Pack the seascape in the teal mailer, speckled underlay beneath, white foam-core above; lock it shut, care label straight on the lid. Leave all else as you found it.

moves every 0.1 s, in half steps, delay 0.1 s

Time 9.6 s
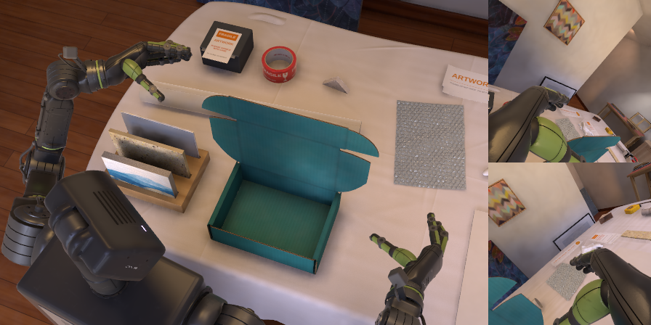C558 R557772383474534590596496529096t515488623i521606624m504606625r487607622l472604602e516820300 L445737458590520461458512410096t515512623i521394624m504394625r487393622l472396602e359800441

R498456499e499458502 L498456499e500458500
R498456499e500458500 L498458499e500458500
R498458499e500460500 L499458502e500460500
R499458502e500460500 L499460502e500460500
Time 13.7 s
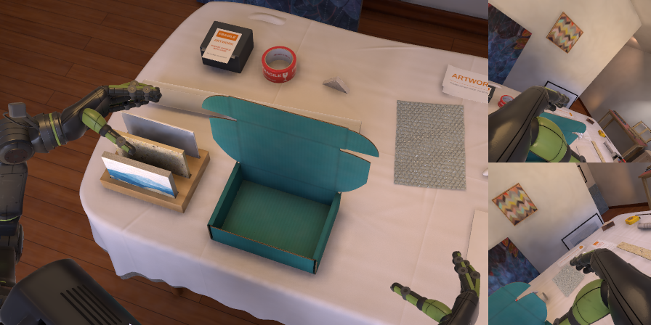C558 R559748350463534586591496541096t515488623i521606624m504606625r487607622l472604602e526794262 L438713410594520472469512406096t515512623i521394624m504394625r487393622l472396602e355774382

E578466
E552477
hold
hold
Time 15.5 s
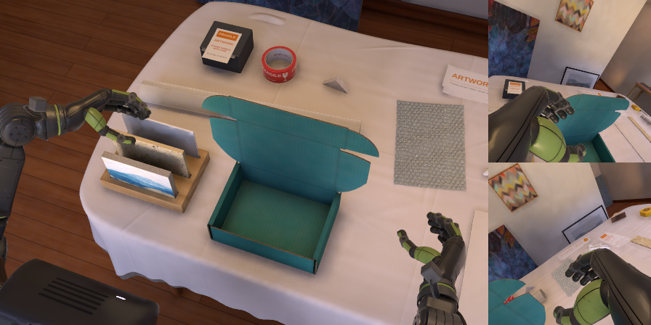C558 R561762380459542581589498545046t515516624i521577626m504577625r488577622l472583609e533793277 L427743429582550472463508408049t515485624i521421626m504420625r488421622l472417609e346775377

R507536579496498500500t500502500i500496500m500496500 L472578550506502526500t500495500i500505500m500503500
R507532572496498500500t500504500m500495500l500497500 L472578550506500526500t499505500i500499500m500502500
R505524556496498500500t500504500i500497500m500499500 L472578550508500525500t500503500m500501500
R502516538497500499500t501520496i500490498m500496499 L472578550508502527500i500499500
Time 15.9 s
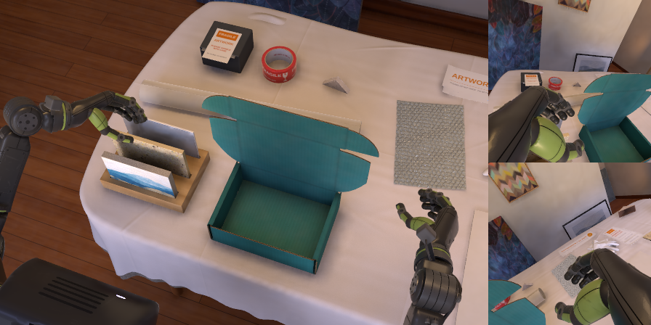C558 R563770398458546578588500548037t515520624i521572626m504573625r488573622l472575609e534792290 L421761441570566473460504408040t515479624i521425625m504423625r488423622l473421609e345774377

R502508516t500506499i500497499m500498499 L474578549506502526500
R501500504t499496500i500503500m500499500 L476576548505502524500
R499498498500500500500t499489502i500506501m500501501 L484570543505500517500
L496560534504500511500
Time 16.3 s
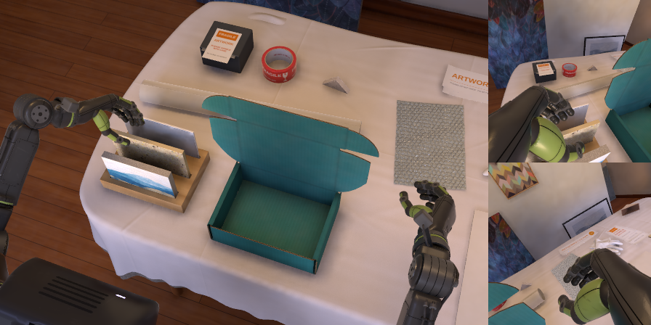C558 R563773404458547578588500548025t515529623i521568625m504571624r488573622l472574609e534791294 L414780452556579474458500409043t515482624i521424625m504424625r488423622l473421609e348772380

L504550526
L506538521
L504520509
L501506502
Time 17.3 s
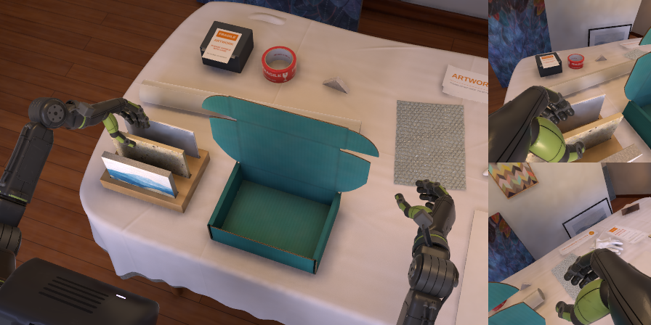C558 R563773404458547577588500548035t515522624i521571625m504572625r488573622l472574609e534791294 L414792460552582476458500409043t515482624i521424625m504424625r488423622l473421609e353774382

R500496496
hold
hold
hold
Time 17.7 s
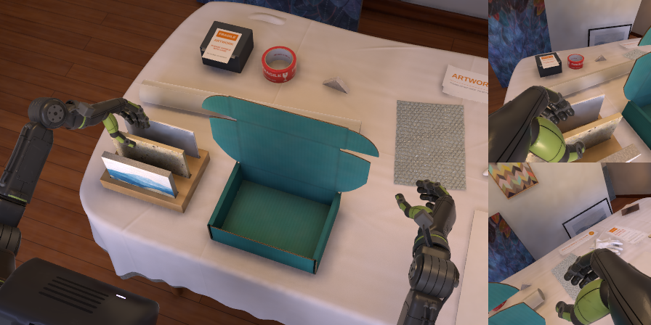C558 R563773403458547577588500548035t515522624i521571625m504572625r488573622l472574609e534791294 L414792459552582476458500409043t515482624i521424625m504424625r488423622l473421609e352774381

L505512496t500496500i500505500m500505500r500505500l500505500
L510526494
L510532494t500496500i500505500m500505500r500505500
L509530496t500496500i500505500m500505500r500505500l500505500
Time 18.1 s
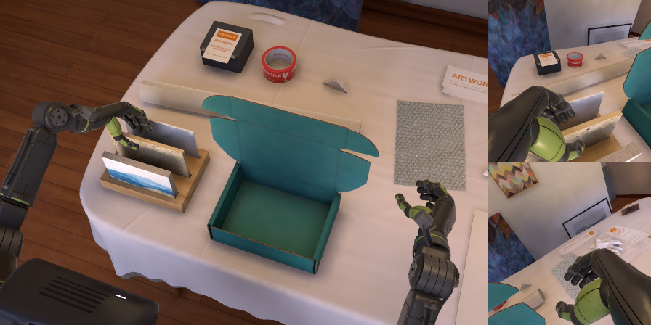C558 R563773403458547577588500548035t515522624i521571625m504572625r488573622l472574609e534791294 L416796459552582476458500409036t515479624i521428625m504428625r488428622l473426609e353775381

L506528498i500505500m500505500r500505500l500505500
L505524496t500497500i500505500m500505500r500505500l500505500
L503512497t500496500i500505500m500505500r500505500l500505500
Li500505500m500505500r500505500l500505500
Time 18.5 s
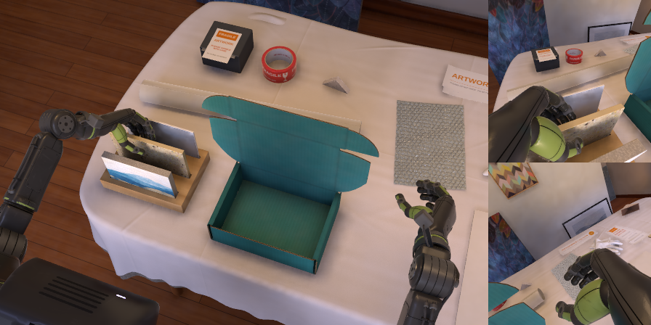C558 R563773403458547577588500548035t515522624i521571625m504572625r488573622l472574609e534791294 L417802458552582476458500409026t516475624i521434625m504434625r488433622l473431609e354777380

Lt499496500i500505500m500505500r500505500l500505500
Lt499496500i500505500m500505500r500505500l500505500
Lt500496500i500505500m500505500r500505500l500505500
Lt500496500i500506500m500505500r500505500l500505500
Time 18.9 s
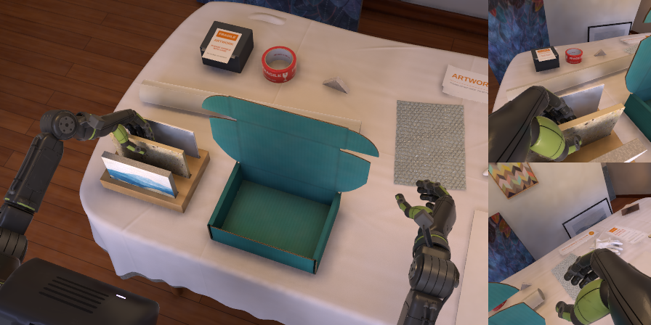C558 R563773403458547577588500548035t515522624i521571625m504572625r488573622l472574609e534791294 L417802458552582476458500409015t515471624i521440626m504440625r488440622l472438609e355778379

Lt500496500i500506500m500505500r500505500l500505500
Lt500495500i500506500m500505500r500505500l500505500
L499494498t500501500i500501500m500505500r500505500l500505500
L499478498t500495498i500504498m500501499r500506500l500506500
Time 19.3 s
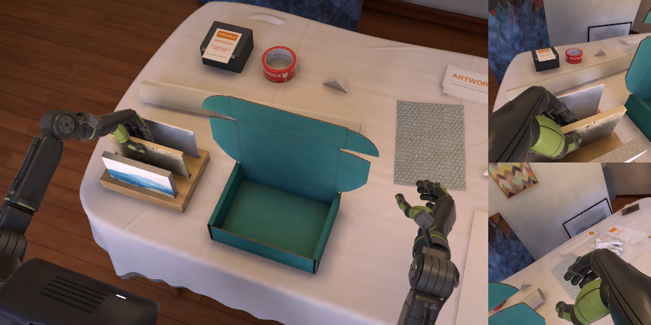C558 R563773403458547577588500548035t515522624i521571625m504572625r488573622l472574609e534791294 L417802458552582476458500409008t515469625i521445626m504445626r488446622l472444609e355778379

L499458498t501487496i499506497m500501498
L499444498t502480494i499509497m500502498r500503499
L499438498t502480494i499509497r501504498
L499426498m500504499
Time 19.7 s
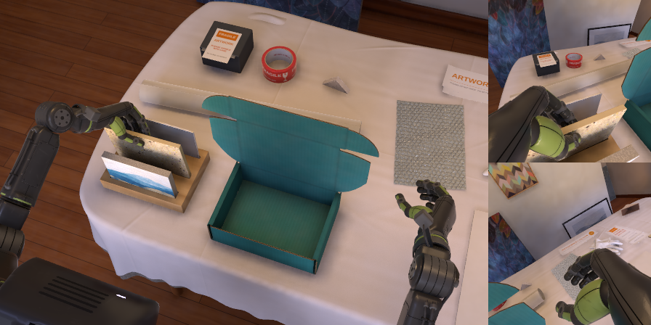C558 R563773403458547577588500548035t515522624i521571625m504572625r488573622l472574609e534791294 L417793458552582476458500409007t515468624i521446626m504446625r487448623l472449609e354775381

L502412495i500512495m500504498l500501500
L518410485498500501500t501483494
L538422472494500502500
L561450457493500503500
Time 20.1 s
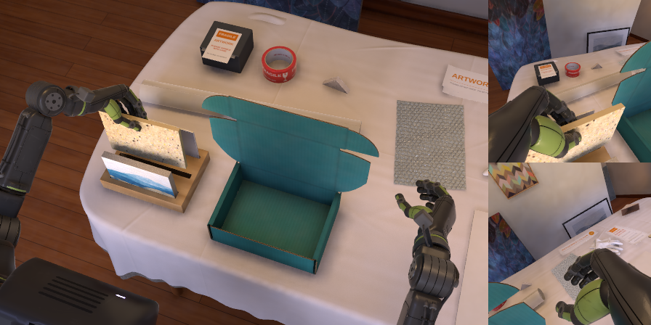C558 R563773403458547577588500548035t515522624i521571625m504572625r488573622l472574609e534791294 L420776457552582475458499409006t516467624i522446626m504447625r488449622l472450609e353770385

L576480447493500503500
L584498439491500504500
L584502439491500504500
L584500441491502504500
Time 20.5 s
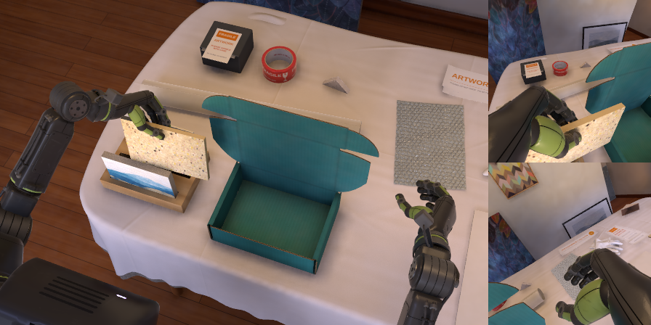C558 R563773403458547577588500548035t515522624i521571625m504572625r488573622l472574609e534791294 L436772445550582470459492409006t516467624i522446626m504447625r488449622l472450609e359770387

L584502441490502502500
L584502441490500502500
L582504440491500504500
L583504442489500504500t501481494i498509497m501502500
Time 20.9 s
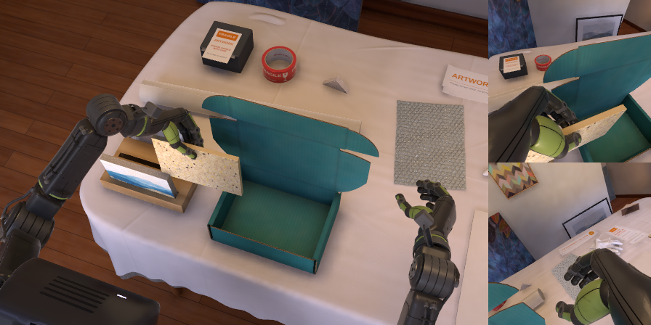C558 R563773403458547577588500548035t515522624i521571625m504572625r488573622l472574609e534791294 L455773433548580464458485410006t515469625i522447625m504447625r487448622l472449610e369772389

L586508445489500504500
L588512455489500504500
L590516461487500505500i499512495m500503498
L588518466486500503500
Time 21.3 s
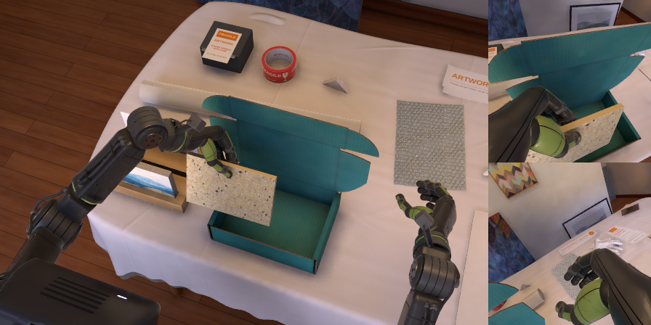C558 R563773403458547577588500548035t515522624i521571625m504572625r488573622l472574609e534791294 L474776422545579457459476412006t516467624i521445626m505446626r488449622l472450610e383773390

L582520468486500503500e565486501
L562516478491500504500e543478507
L541510484494500502500e530482505
R496496500 L519504493496498501500
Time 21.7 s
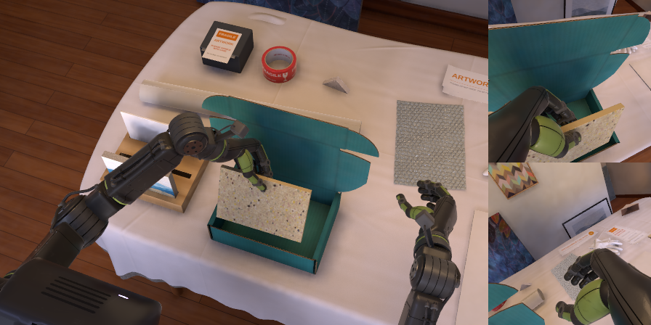C558 R563773403458547577588500548035t515522624i521571625m504572625r488573622l472574609e534791294 L490780416542576451460467415006t516467624i521445626m504446625r488449622l472450610e396770390

hold
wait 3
Lt499483494m500502499
hold
L496498500
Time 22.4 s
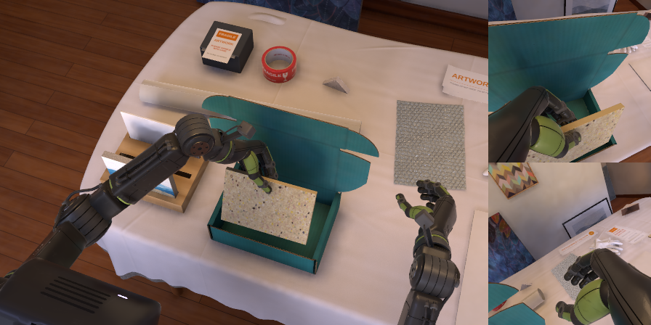C558 R563773403458547577588500548035t515522624i521571625m504572625r488573622l472574609e534791294 L492780415542576450461466415006t516467624i521445626m504446625r488449622l472450610e398769390

hold
hold
hold
L497502503505504496500
L498512507508508493500
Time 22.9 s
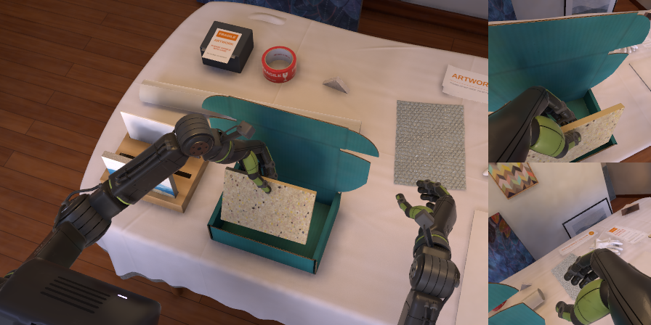C558 R563773403458547577588500548035t515522624i521571625m504572625r488573622l472574609e534791294 L492780415542576450460466415006t515467624i521445626m504446625r488449622l472450610e398769390

L498534507502506495500
L499556503494502500500
L500566500490500502500
L500566500491500504500
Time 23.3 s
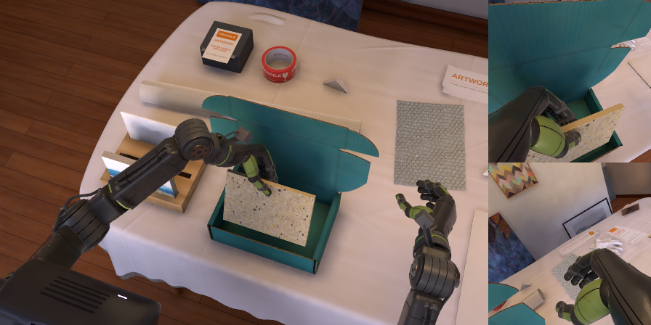C558 R563773403458547577588500548035t515522624i521571625m504572625r488573622l472574609e534791294 L492788417542575449456467416006t515467624i521445626m504446625r488449622l472450610e397772389

L498556501493500503500r501504498
L498542501494500502500
L498532501496500501500
L497526499496500501500
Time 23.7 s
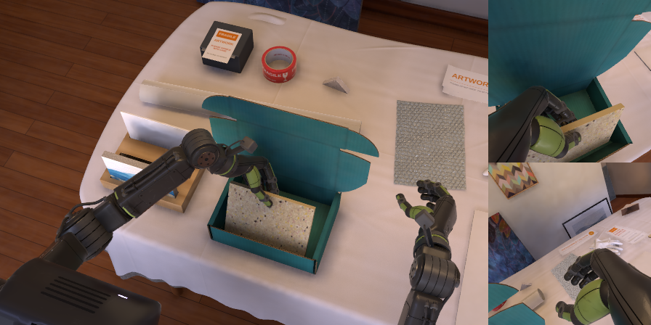C558 R563773403458547577588500548035t515522624i521571625m504572625r488573622l472574609e534791294 L492800417540573444457461418006t515467624i521446626m504446625r488449622l472450610e398776386

L497524499496500501500
L497522499496500501500
L497512499
hold
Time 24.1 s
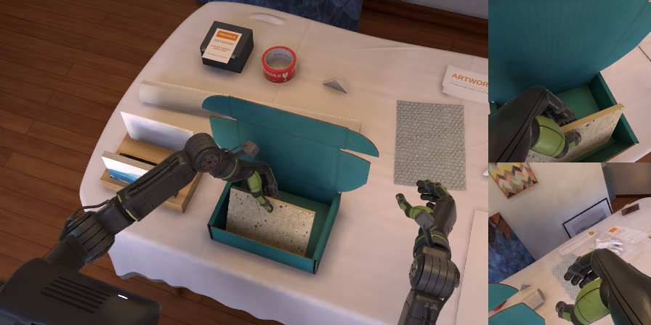C558 R563773403458547577588500548035t515522624i521571625m504572625r488573622l472574609e534791294 L492806417539571442457458420006t515467624i521446626m504446625r488449622l472450610e399777385

hold
L500498504501498502500t499487496i499509497m500501500r500503498
L500500511502496506500t500496499i500503499r500501499
L501502514502496506500t500501500i500499500m500499500r500499500l500499500
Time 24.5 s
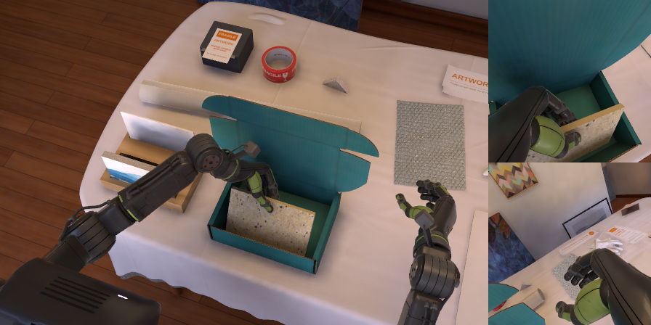C558 R563773403458547577588500548035t515522624i521571625m504572625r488573622l472574609e534791294 L492807418539572443459458419006t515467624i521445626m504446625r488448622l472450610e399777385

L501502514502496506500t500503500i500497500m500497500r500497500l500496500
L503500512502494506500t500505500i500495500m500495500r500495500l499495500
L503500512504494505500t500516499i500483499m500487499r501483500l500479500
L501502513505496507500t500525500i500474499m500475500r500471500l501474501
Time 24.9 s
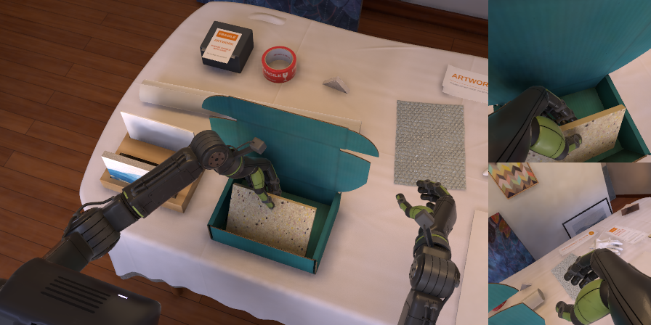C558 R563773403458547577588500548035t515522624i521571625m504572625r488573622l472574609e534791294 L493808421538575445463457417015t515471624i521441626m504442625r488444622l472445610e402775386

L501502513503496507500t500530500i500472500m500470501r500465500l501462497
L501506508504498505500t500519500i500476500l500475497
L501510502507500502500m500484500r500485499l500485496
L500512500507502502500i500494499m500492499
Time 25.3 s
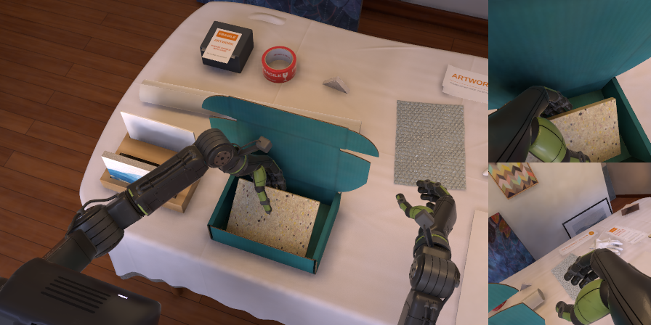C558 R563773403458547577588500548035t515522624i521571625m504572625r488573622l472574609e534791294 L494810424535578448467459415076t515501625i521408626m504411626r488408622l472406608e404773386

L498512501507502502500
L501512502507502502500l500498499
L499514503509502501500m500499500
L500514500511500500500m500499500
